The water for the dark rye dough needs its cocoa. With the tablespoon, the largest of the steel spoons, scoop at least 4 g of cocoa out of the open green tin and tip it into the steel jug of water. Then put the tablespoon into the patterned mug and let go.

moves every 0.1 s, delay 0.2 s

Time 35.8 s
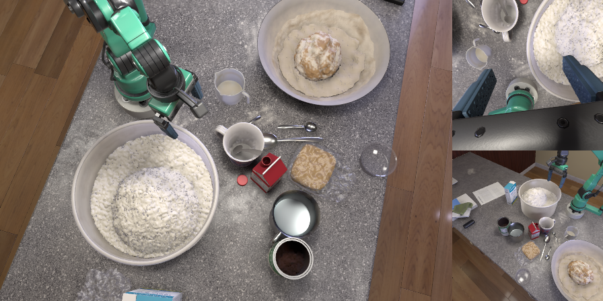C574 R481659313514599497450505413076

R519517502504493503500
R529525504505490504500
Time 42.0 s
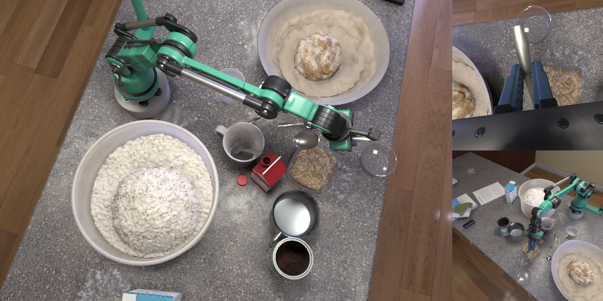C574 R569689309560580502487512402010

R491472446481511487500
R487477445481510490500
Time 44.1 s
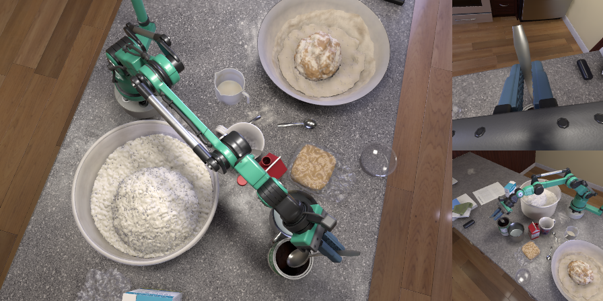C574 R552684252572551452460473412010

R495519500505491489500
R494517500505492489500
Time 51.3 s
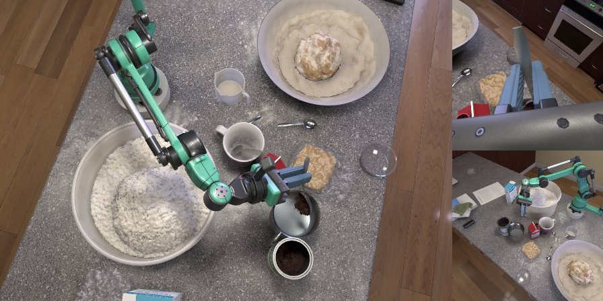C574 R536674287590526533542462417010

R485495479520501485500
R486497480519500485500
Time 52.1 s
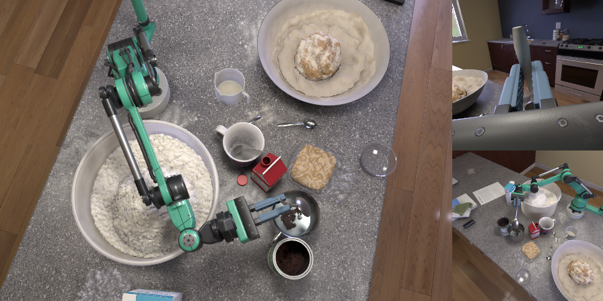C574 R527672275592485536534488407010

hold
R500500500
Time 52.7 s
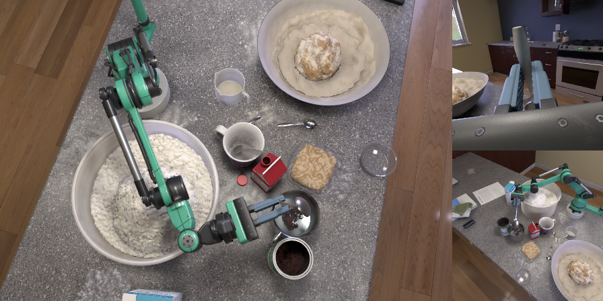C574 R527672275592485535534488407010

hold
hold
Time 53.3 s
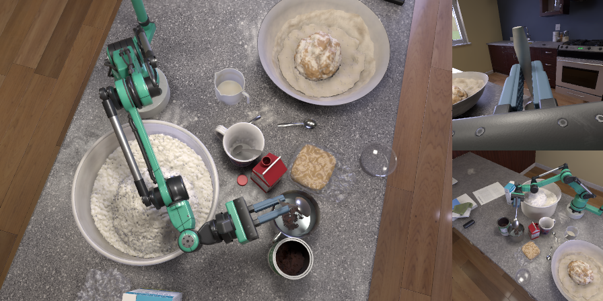C574 R527672275592485535534488407010

hold
hold
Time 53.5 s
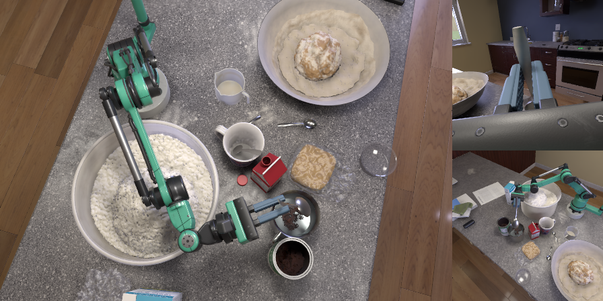C574 R527672275592485535534488407010

hold
hold
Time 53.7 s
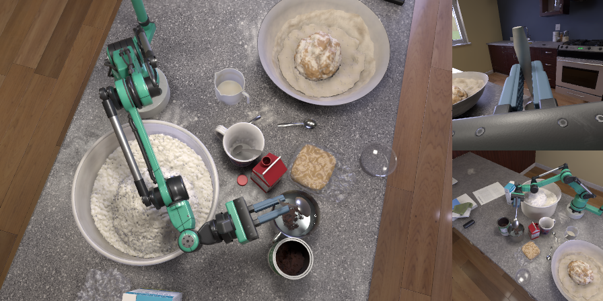C574 R527672275592485535534488407010

hold
R500499502
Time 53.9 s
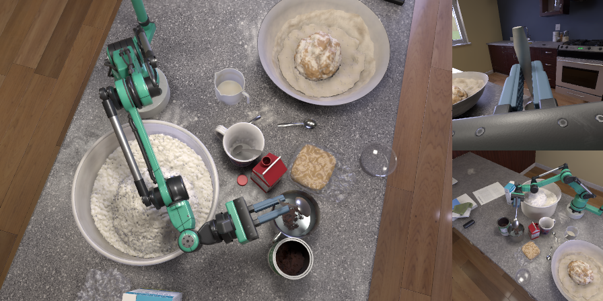C574 R527672275592485535534488407010

R500498506500499502500
R501495513499499505500
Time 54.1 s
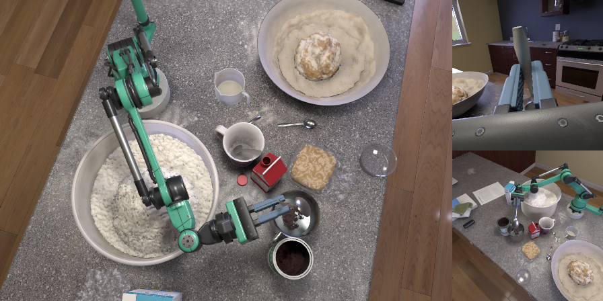C574 R527672275592485535534488407010

R501492522498498508500
R500490532497497511500
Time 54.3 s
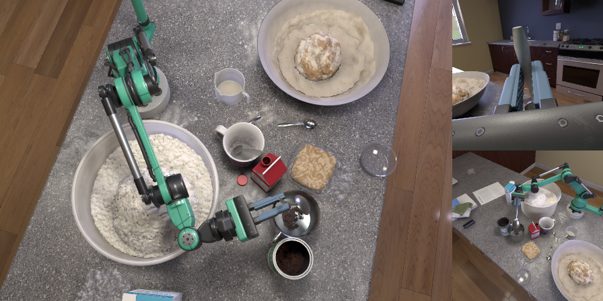C574 R527670279593489536535489407010

R499489540497496514500
R498490547497495517500
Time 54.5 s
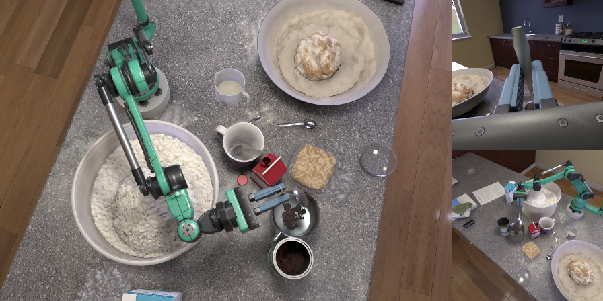C574 R527669284592495538537489408010

R497492551497494519500
R495497551496493519500
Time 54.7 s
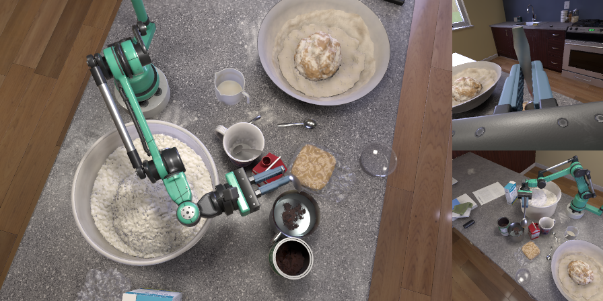C574 R526666296590511542543493410010

R494502550495493519500
R493508549493493520500
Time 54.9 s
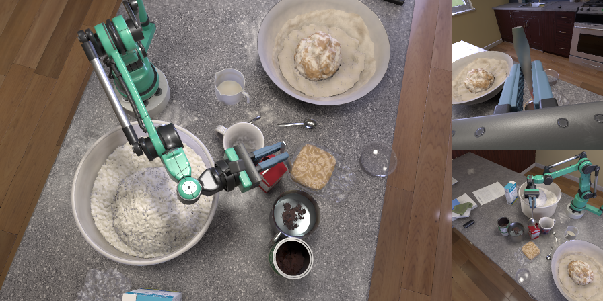C574 R525666306586524545548496412010

R493512544492493518500
R494513535492494515500
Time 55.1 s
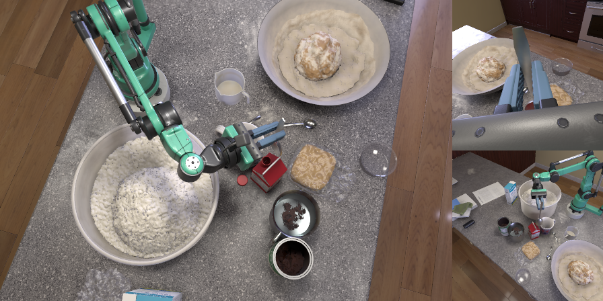C574 R524667313581535547551498414010

R495512526492495511500
R497509516494497507500
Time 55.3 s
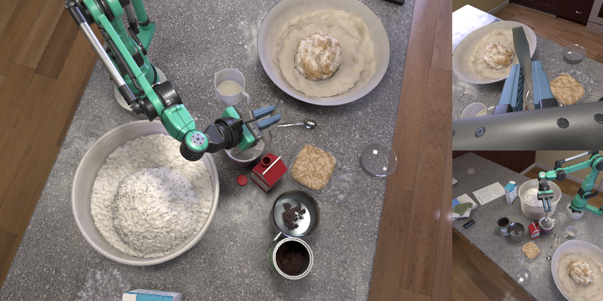C574 R522670321574546548555498416010

R498505508497498504500
R499502503
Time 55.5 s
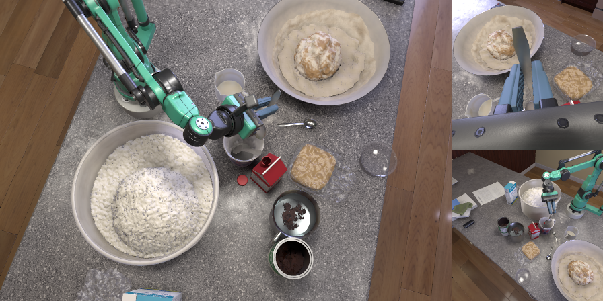C574 R521673325570553547557497418010

R500501501
hold
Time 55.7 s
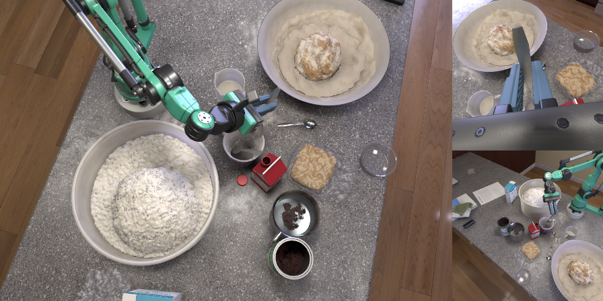C574 R521673326569554547558497418010

R500500500
R500500500499500500500
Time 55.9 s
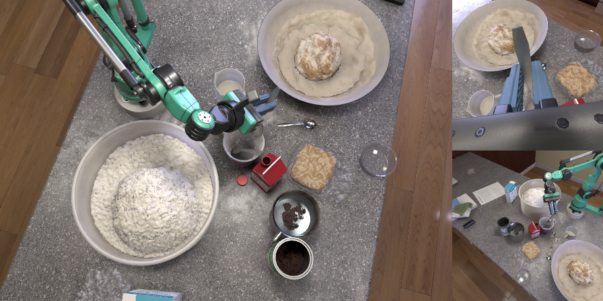C574 R521673326569554548558497418010

R500503500
R500507500500500501500
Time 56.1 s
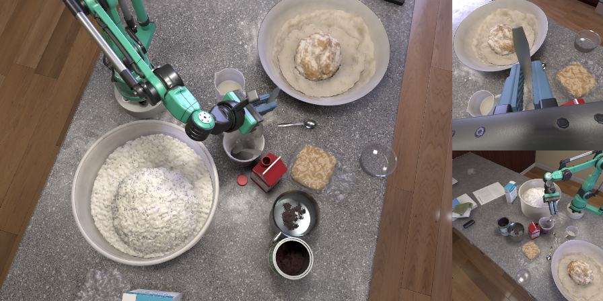C574 R521673326569554547558497418010

R500515500500500502500
R500522500499500502500
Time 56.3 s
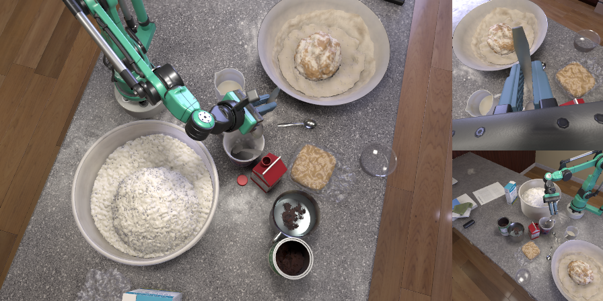C574 R521675326569555547558497418010

R500526500
R500527499
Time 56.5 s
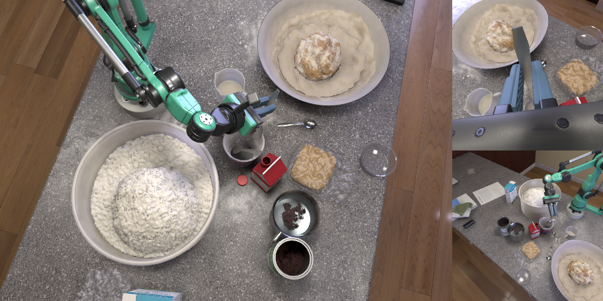C574 R521679326568556547558498419010

R500527499
R499527500
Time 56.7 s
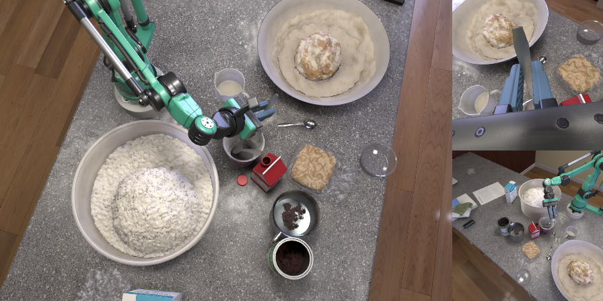C574 R521684326568556547558497419010

R499524500
R499521499
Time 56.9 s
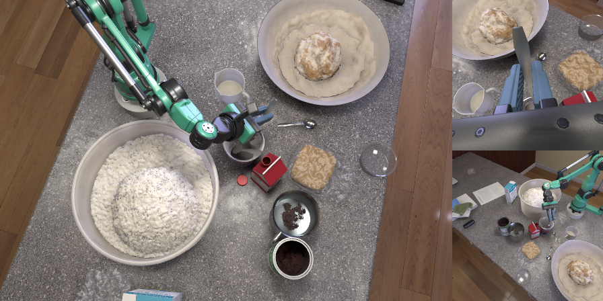C574 R521691326568556547558497419010

R499517499
R498515499
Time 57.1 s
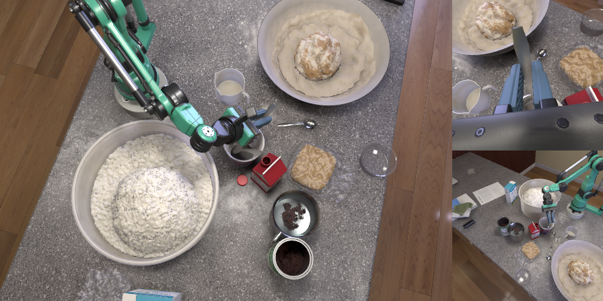C574 R521694326568556547558497419010

R498514499
R498514499
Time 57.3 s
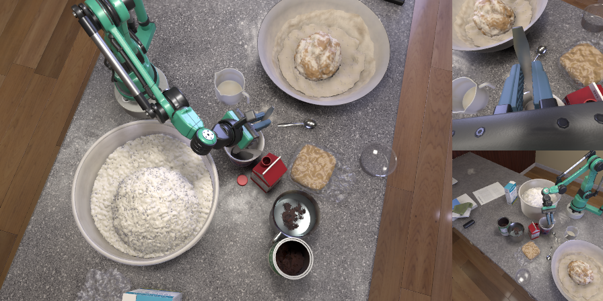C574 R521698325568556547558497418010

R499513499
R499512499
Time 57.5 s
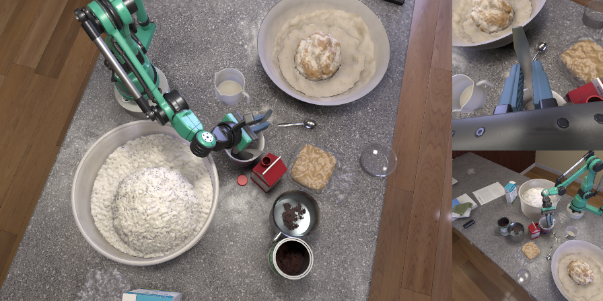C574 R520700325568556547558497418010

R499508500
R499505500
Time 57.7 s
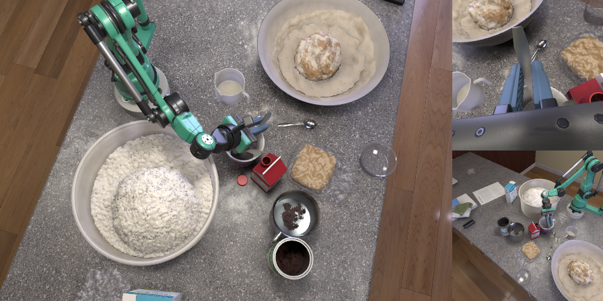C574 R520703325568556547558498419010

hold
hold
